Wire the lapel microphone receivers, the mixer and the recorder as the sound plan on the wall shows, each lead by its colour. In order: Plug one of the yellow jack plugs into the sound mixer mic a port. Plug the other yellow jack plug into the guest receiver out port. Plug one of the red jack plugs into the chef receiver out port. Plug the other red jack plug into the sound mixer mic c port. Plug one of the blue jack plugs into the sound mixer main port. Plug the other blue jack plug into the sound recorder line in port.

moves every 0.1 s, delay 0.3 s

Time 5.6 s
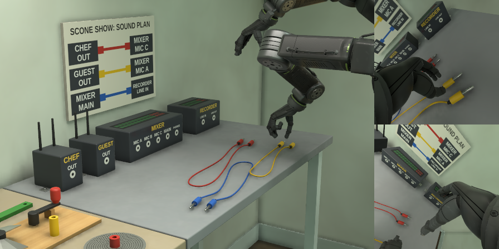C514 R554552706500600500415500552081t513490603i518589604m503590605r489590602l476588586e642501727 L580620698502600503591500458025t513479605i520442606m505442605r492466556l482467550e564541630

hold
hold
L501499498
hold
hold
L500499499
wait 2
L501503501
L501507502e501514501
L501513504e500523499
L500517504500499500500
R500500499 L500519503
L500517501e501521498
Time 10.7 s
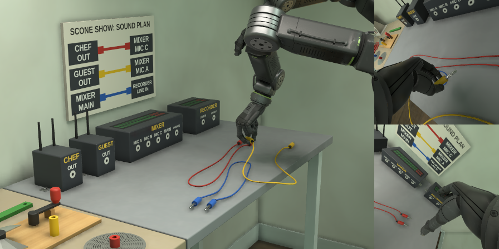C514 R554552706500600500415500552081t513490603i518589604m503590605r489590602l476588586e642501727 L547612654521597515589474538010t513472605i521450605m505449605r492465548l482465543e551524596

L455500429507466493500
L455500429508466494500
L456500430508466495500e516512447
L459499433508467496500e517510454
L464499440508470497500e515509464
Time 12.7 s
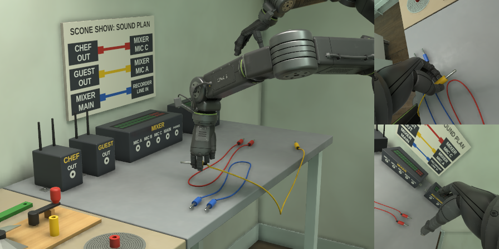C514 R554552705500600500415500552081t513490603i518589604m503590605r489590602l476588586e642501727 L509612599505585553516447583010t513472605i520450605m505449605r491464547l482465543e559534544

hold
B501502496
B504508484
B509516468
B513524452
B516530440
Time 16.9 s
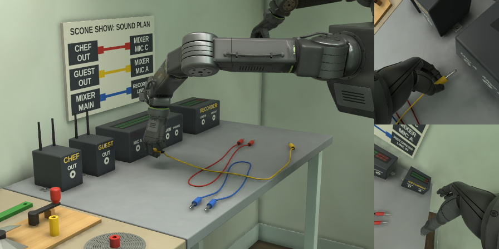C514 R565552729500600500439500579081t513490603i518589604m503590605r489590602l476588586e655501717 L478620654524584548545447571010t513472605i520450605m506450605r491464547l482465543e510539588

L494499504500500501500
L496499503
L497499503
L497498502
hold
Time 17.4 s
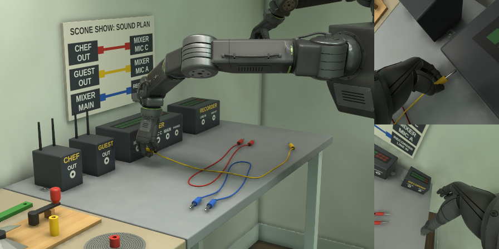C514 R565552729500600500439500579081t513490603i518589604m503590605r489590602l476588586e655501717 L473621657524585548546447571010t513472605i520450605m506450605r491464547l482465543e510541594

hold
L501499500
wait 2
L500499501t503475489i498513495m498512494r500500501l500500501
L499498502t505463479i497519492m498518490
L497498504t506461477i496520491m499519489
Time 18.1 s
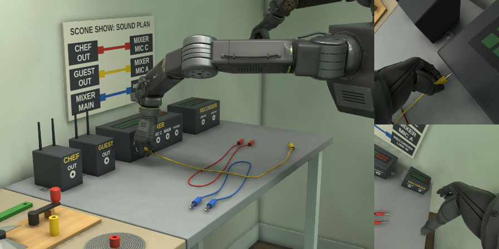C514 R565552729500600500439500579081t513490603i518589604m503590605r489590602l476588586e655501717 L471621658524585548546447571010t513472605i520450605m506450605r491464547l482465543e510541595

L495498505i497521490r500500499
L493498505t507462477l500500499
L492498506i496520490
L491498508
L491499508
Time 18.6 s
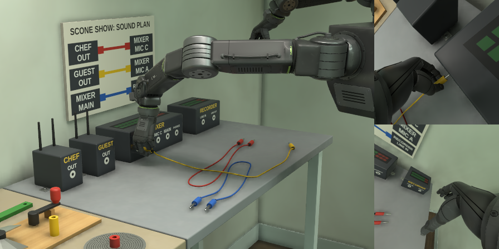C514 R565552729500600500439500579081t513490603i518589604m503590605r489590602l476588586e655501717 L470621659524585547546447572008t512471605i521450605m503450605r491464547l481465543e511541597

L490498508
L490499508
L490499508
L492499506
hold
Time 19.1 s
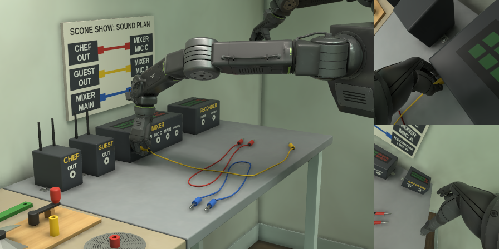C514 R565552729500600500439500579081t513490603i518589604m503590605r489590602l476588586e655501717 L467620661524585547545447572008t511471604i521450605m503450605r491464547l481465543e511543601

hold
L499499502
L501499500
L503499498t510462477i495521490m501519489
L505500497
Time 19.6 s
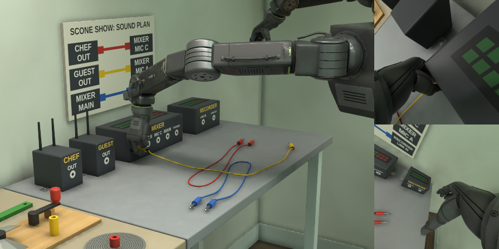C514 R565552729500600500439500579081t513490603i518589604m503590605r489590602l476588586e655501717 L465620662524585547545447572008t510471604i521450605m503450605r491464547l481465543e512544604

hold
hold
hold
hold
hold
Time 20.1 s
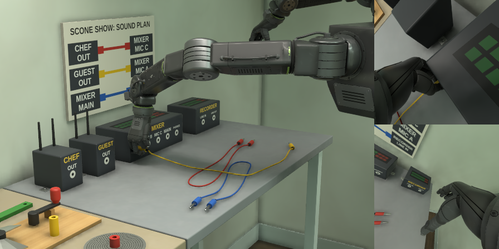C514 R565552729500600500439500579081t513490603i518589604m503590605r489590602l476588586e655501717 L466621661524585547546447572008t513471605i522450605m506450605r491464547l481465543e511544601

Rr500499500
Ri501500500m501500500r500483501l501493503
Ri502500500r501456489l503469505 Li493522489
Rm502500500r502447464l506449489
Rr502463455l505454465
Rr501487465l504476460
Rl501496475
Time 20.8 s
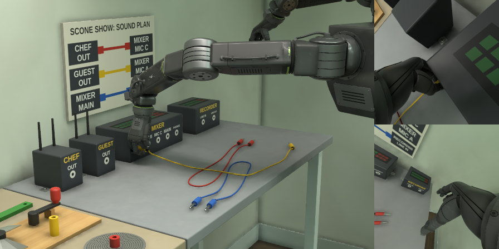C514 R565552729500600500439500579081t513490603i519589604m504590605r490570602l477578590e655501717 L466621661524585548546447571008t513471605i522450605m506450605r491464547l481465543e511543601

Rr500500496l500501491
Rt500502501i500495501m500497500r500500498 Lt505469485i496517493m499514493
Rt500508501i500489501m500492500 Lt502489497i498506498m499505498
Rt500511501i500486501m500488500l500500499 Lt500501500i500499500m499500500
Rt500512501i500488500m500488500 L501499500i499499500m499499500
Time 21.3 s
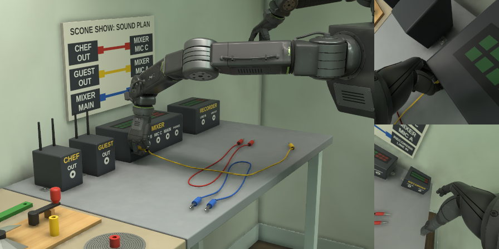C514 R565552729500600500439500579081t513489603i520589604m505590605r491534556l482533552e656501717 L466621661524585548546447571008t513471605i521450605m506450605r491464547l481465543e511543601

Rt500512500i500489500m500488500 Lt500501500i500498500m500498500
Rt500512500i500489500m500488500 Lt500501500i500498500m500497500
R502500499t500511500i500489500m500488500 L502498499t500505500i500494500m500494500r500501501l500500501
R504504497500498500500t500511500i500490500m500488500 L503492494t499507499i499494500m500493500r500502503e499492496
R507510494500496500500t500510500i500494500m500495500 L505484487499503500500t499505499m500496500r500501505l501502504
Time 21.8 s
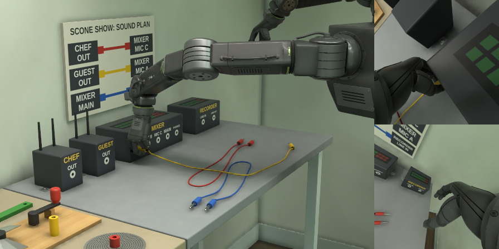C514 R565552729500600500439500579058t513503605i520572605m505575605r491534555l482533550e655501717 L466621661524585547546447571013t513474605i521449606m506449605r491464547l481465543e511543601

R512520488500492500500t500503500i500496500m500495500 L511476480498514502500l501502505
R516530482500488501500t500503500m500497500 L518471476495526503500t500499500m499500500r500500502
R519538478499484501500t500503499i500497499m500497499 L524470478494538506500t500499500r500499503
R521542476499483501500t501514497i500493498m500493498r500500498l500500498 L528471483493546507500l500500501
R522545475499482500500t500503500i500499500m500499500r500500501l501500500e517519512 L528469490493550509500r500500502l500500501e503483472
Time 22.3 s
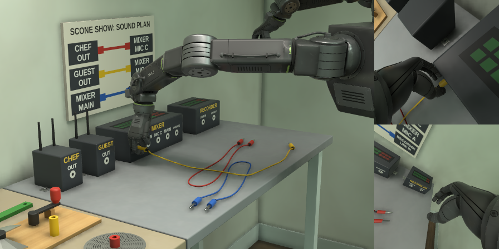C514 R566555728500600500436500577029t513518605i520559606m505561605r491534555l482533550e657502718 L467617658525585546549448570026t513480604i520442606m506442605r491466551l482467546e511540597

R522545474499482500500t500508498i500497499m500496499r500500499l500500499e515520511 L526466496493551510500r500500501l500500501
R522546473499482500500t499494501i500504501m500503501r500500501l500500501e513520510 L524461500494551511500l501500501
R522545473499482501500e512522510 L524456503496551512500r500501501
R522546473499482501500r500500501 L524449506498549513500l501500501
R523545474499481500500 L525442508500547515500
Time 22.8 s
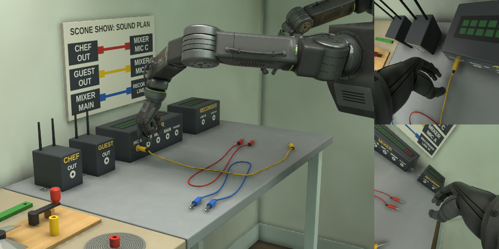C514 R573571718500600500421500561017t513525604i520554605m505556605r492534555l482533549e664509723 L477606651535591520585460534025t513479604i520442606m505442605r491465554l481467549e511533583

R523546474499481500500 L526435510502544516500
R522546474498481500500 L527430510504541517500
R521546475498482500500 L528427510506539517500
R520546475499482500500e504529507 L529425510508538517500e509492478
R519547477499481500500e503529506 L529426510510537516500e509492479
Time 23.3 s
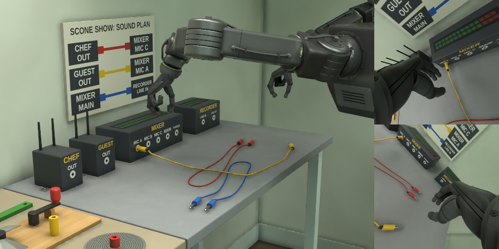C514 R581589708499600499408500539025t512521604i520557605m505558605r492534555l482533550e669518727 L485586652522597497594478473025t513479604i520442606m505442605r491466555l482467550e513528573

R517547480499481501500e502528505 L528428509511536514500
R513543486499483501500 L525436508511532512500
R508537491499485500500 L521445507510528509500
R504528496499489500500 L515459505508521506500
R502519498499492500500 L510472503506514504500
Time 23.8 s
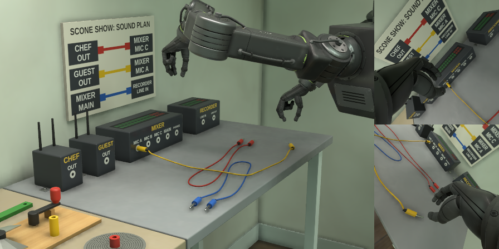C514 R588608699500600498401500515025t512520604i520557605m505558605r492534555l482533550e670530729 L495558657498600503570503428025t513479604i520442606m505442605r491466555l482467550e517525563

R501511499 L506483501504508502500
hold
L503496500
hold
hold
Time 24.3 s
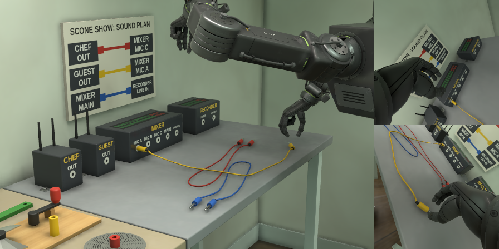C514 R590619697500600496400500500025t512520604i520557605m505558605r492534555l482533550e669536730 L500542659492599515546517413025t513479604i520442606m505442605r491466555l482467550e518525560

hold
hold
hold
R502499500
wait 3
R501503497502500500500
R500506494504501500500
R499512491505502500500
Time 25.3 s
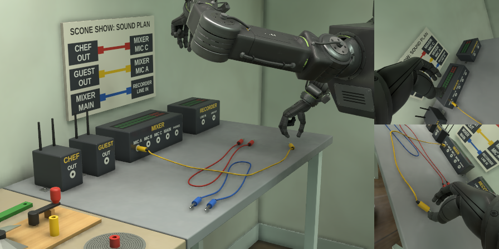C514 R590620697500600496400500499025t512520604i520557605m505558605r492534555l482533550e669536730 L501541659492598515545517412025t513479604i520442606m505442605r491466555l482467550e518525560

R498516491505502501500
R499518493504502501500
R500517496
R501514498
R501510499
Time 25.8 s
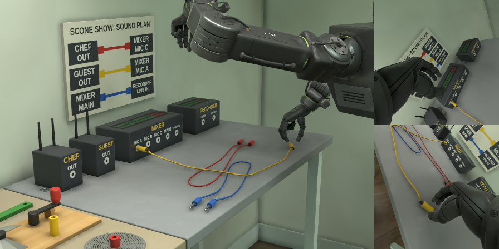C514 R589623694500600501400500501025t512520604i520557605m505558605r492534555l482533550e667541730 L501541659492598515545517412025t513479604i520442606m505442605r491466555l482467550e518525560

R501505500500500500500
hold
hold
hold
Rt500505500i500495500m500495500
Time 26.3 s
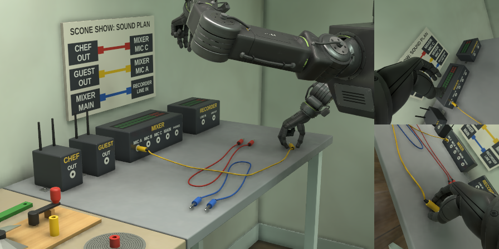C514 R589628694500600503400500502025t512520604i520557605m505558605r492534555l482533550e666547730 L501541659492598515545517412025t513479604i520442606m505442605r491466555l482467550e518525560

hold
Ri500495500m500495500
Rt500504500i500495500m500495500
Rt500503500i500495500m500495500
Rt500504500i500494500m500495500
Rt500502499i500498499m500499499
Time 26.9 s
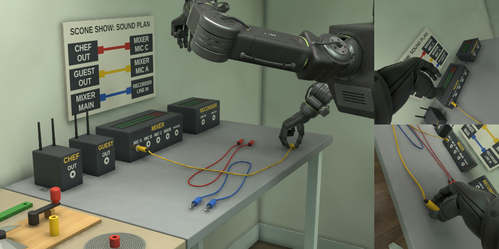C514 R589628694500600502400500502015t512525604i520552605m505553605r492534555l482533550e666547730 L501541659492598515545517412025t513479604i520442606m505442605r491466555l482467550e518525560

Rt501508497i499497498m500497498r500500499l500500499
Rt502514495i499495497m499495497r500500497l501500498
Rt502516495i499493497m499494497
R501495499t502514496l501501498
R501486499r500500498l501500498
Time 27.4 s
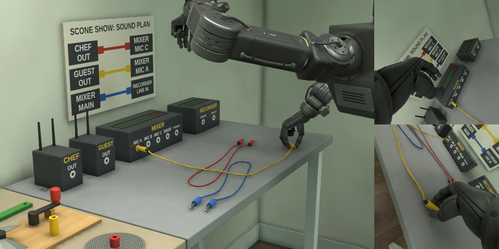C514 R589628694500600502400500502011t512526604i520550605m505550605r492534555l482533550e666547730 L501541659492598515545517412025t513479604i520442606m505442605r491466555l482467550e518525560

R496477498500508498500t501513496r500500498e490481500
R488471495499521494500r500500498l500500498
R481470493497534490500
R476473491495543487500r500500498l500500498
R473478490493547487500e445493486
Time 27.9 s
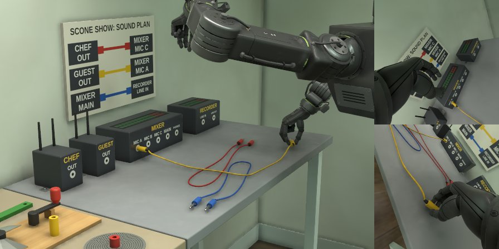C514 R588624694501600502400501506010t513527604i520550605m505550605r492533551l483533547e666544730 L501541659492598515545517412025t513479604i520442606m505442605r491466555l482467550e518525560

R472482489491549487500e444489483
R472486489490550488500r500501498l500501499e440477476
R472489489489551490500e443468472
R471491490488551492500e450475472
R470494490487551494500e461493477
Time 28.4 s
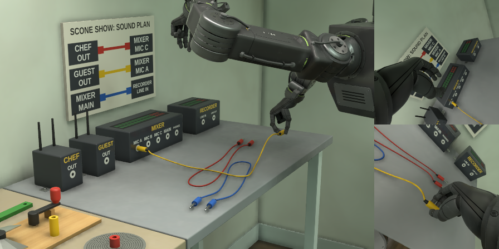C514 R579615690515598488421520559010t512527604i520550605m505550605r492533549l482533544e648539727 L501541659492598515545517412025t513479604i520442606m505442605r491466555l482467550e518525560

R470496490486551496500e467499479
R471499489485551498500r500501499l500501499e473503482
R472499489484551500500e478506485
R472499488484550502500e484510489
R473499488485550504500
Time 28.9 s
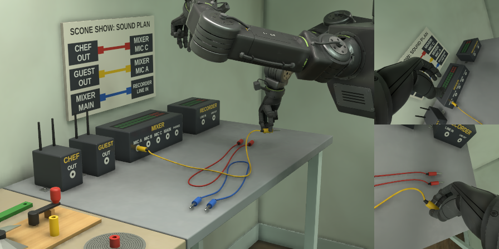C514 R566612686507592461479539589010t512527604i520550605m505550605r492534548l482534544e630532718 L501541659492598515545517412025t513479604i520442606m505442605r491466555l482467550e518525560

R474500488486550506500
R477500488488546507500
R480500490490541508500
R485499492492532507500
R489499494495523505500
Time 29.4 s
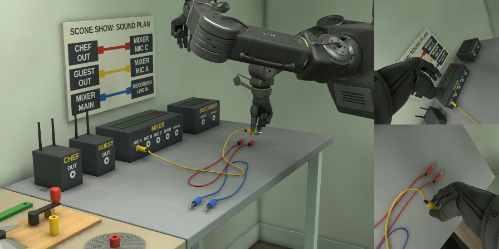C514 R554612681472582450535557574010t512527604i520550605m505550605r492535547l482535543e623536713 L501541659492598515545517412025t513479604i520442606m505442605r491466555l482467550e518525560

R494499496497515503500
R497499498498508502500
R500499499
hold
hold
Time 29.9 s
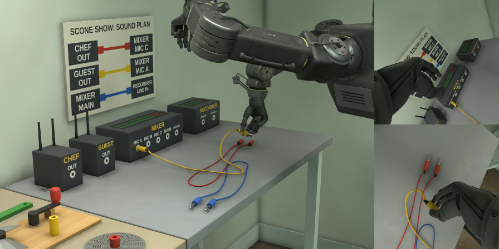C514 R547612679449575458555566552010t512527604i520550605m505550605r492535547l482535543e622539713 L501541659492598515545517412025t513479604i520442606m505442605r491466555l482467550e518525560

hold
B501502501
B503509505
B505519510
B508529516
B511538520
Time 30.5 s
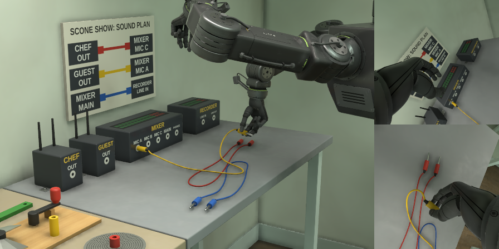C514 R547612678447574459555567550010t512527604i520550605m505550605r492535547l482535543e621539713 L501541659492598515545517412025t513479604i520442606m505442605r491466555l482467550e518525560

B513545524
B514551528
B515556531
B516558531
B517559532
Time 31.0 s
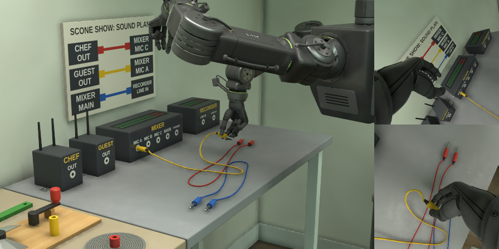C514 R527612666450574455552567553010t512527604i520550605m505550605r492535547l482535543e599540705 L482541644491598515550517415025t513479604i520442606m505442605r491466555l482467550e505525546

B516558531
B515555530
B514550527
B512544524
R503499501 B510536519
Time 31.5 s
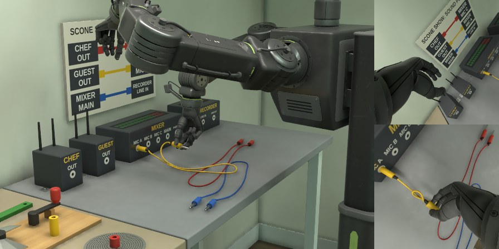C514 R491612640455574450545567559010t512527604i520550605m505550605r492535547l482535543e559539687 L449541612489598514560517422025t513479604i520442606m505442605r491466555l482467550e484525518

B508526514
B505516509
B502507504
hold
hold
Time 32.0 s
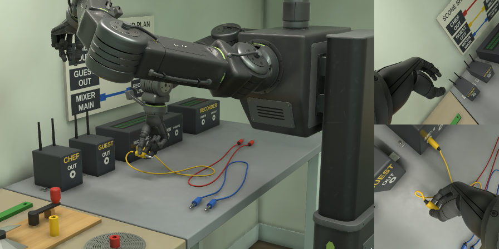C514 R468612619460574447540567563010t512527604i520550605m505550605r492535547l482535543e533539672 L429541588488598513566518427025t513479604i520442606m505442605r491466555l482467550e471525497

hold
hold
hold
hold
Ri498492498m500494498r499501500
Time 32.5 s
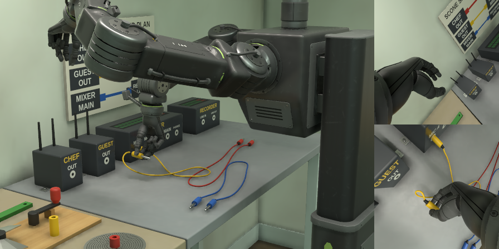C514 R467612618460574446540567563010t512527604i520550605m505550605r492535547l482535543e530539670 L428541587488598513566517427025t513479604i520442606m505442605r491466555l482467550e470525495

hold
hold
hold
hold
R499503502
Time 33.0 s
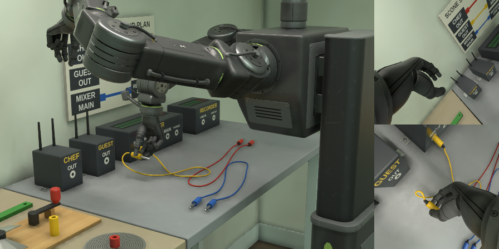C514 R467612617460574446540567563010t512527604i520550605m505550605r491536547l482535543e530539670 L428541586488598513566517427025t513479604i520442606m505442605r491466555l482467550e470525495

R496507505
R492513508
R489517509
R490516508500501500500
R493513507
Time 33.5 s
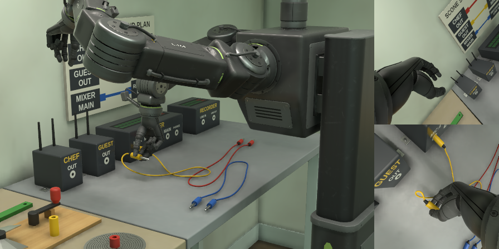C514 R466613618460574446540567563010t512527604i520550606m505550605r491536547l482535543e530540670 L428541586488598513566517427025t513479604i520442606m505442605r491466555l482467550e470525495

hold
R499503502
hold
hold
hold
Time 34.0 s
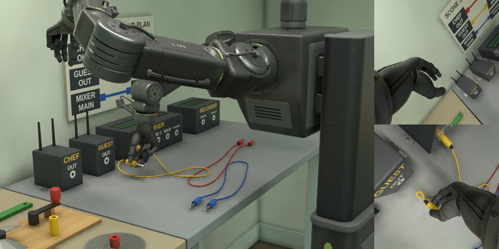C514 R463618621460574446540567562010t512527604i520550606m505550605r491536547l482535543e529545668 L428541586488598513566517427025t513479604i520442606m505442605r491466555l482467550e470525495

R499501502
R495503505
R488505509500500501500
R483505512
R481504513
R482502512
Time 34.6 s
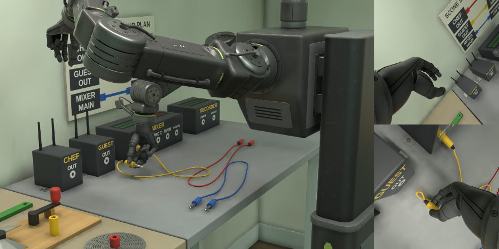C514 R462619621460574447540567562010t512527604i520550606m505550605r491536547l482535543e529545668 L428541586488598513566517427025t513479604i520442606m505442605r491466555l482467550e470525495

R486500509
R491499506
R494499505e497507495
R496499504e499509497
R497500503e501511498
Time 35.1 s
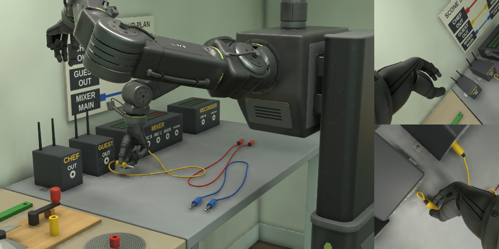C514 R455621626460574446540567562010t512527604i520550606m505550605r491536547l482535543e527548665 L428541586488598513566517427025t513479604i520442606m505442605r491466555l482467550e470525495

R497499503e499510497
hold
hold
hold
hold
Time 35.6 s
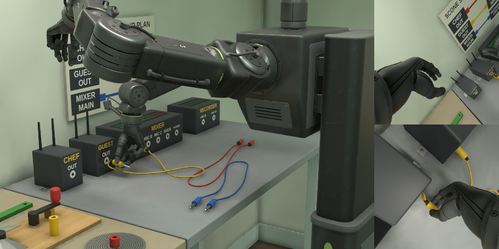C514 R452621627459574447540567562010t512527604i520549606m505550605r491536547l482535543e527551664 L428541586488598513566517427025t513479604i520442606m505442605r491466555l482467550e470525495

R500499501t503518494i498490496m500492496
R498499502t505529486i497484493m499486493r500500501l500500501e498506496
R496498504t506537479i497480490m499482490e499508496
R494498505t507537478m499482490e498509494
R493499506t507537478i499479490m500481489r500500499l500500499e496509492
R492499506t507538478i498479490e497505492
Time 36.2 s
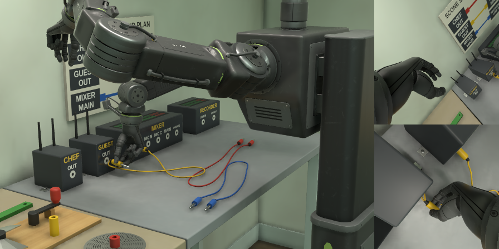C514 R451621628459574447540567563010t511527604i519549605m505550605r491536547l482535543e527552664 L428541586488598513566517427025t513479604i520442606m505442605r491466555l482467550e470525495

R491499507i498478490m498480489
R491499507
R491499508
R490499508
R490499508
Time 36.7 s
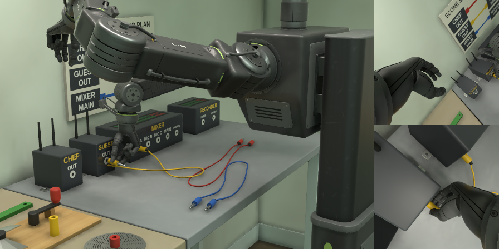C514 R448620629459574446540567562009t511528604i519548605m506549605r491536547l481535543e526555661 L428541586488598513566517427025t513479604i520442606m505442605r491466555l482467550e470525495

R492499506
R493498505t514536479i497479489m498478487r500501500
Rt515537479i497478489m498476486
R500497501
R503497500
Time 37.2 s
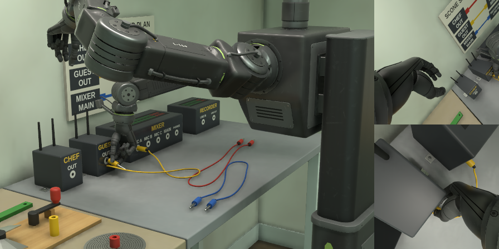C514 R446621631460574446540567562006t502531602i518547605m506551607r491536547l481535543e525556659 L428541586488598513566517427025t513479604i520442606m505442605r491466555l482467550e470525496

R506499498t514522486i499494497
R508500497m498479488
R508499498t512519488i500501502m498480489
R506499499t512521487i500499500m498479488
Rt512520488
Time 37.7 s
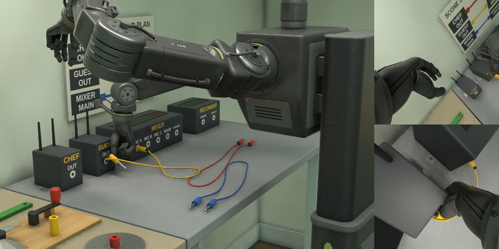C514 R445621632459574447540567562000t504545597i516527596m506547605r491536547l481535543e525555659 L427541586488598513566517427025t513479604i520442606m505442605r491466555l482467550e470525495

Rt511514493i500502501m498482490
hold
Ri500501502
Rt511516490m497481489
Rt511518489i500499500m497480489
